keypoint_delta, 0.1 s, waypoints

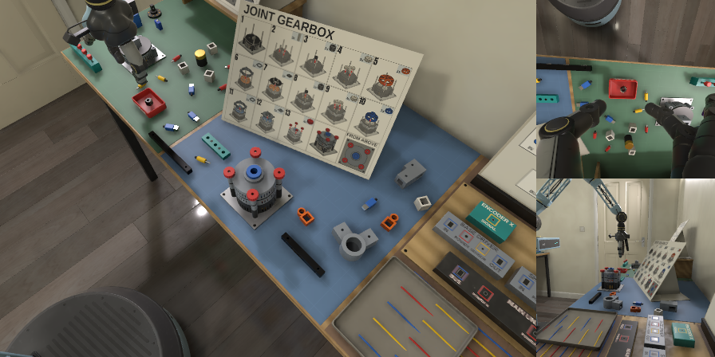R -353 595 685, -6 100 7, -69 -9 72, 65, tips 0 -45 176, 30 125 157, 0 44 178, -30 123 159. Camera 746, -2 86 52, 100 2 0

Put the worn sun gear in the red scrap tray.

R491470479508502492488498512t500492500i500500500m500506500r500502498
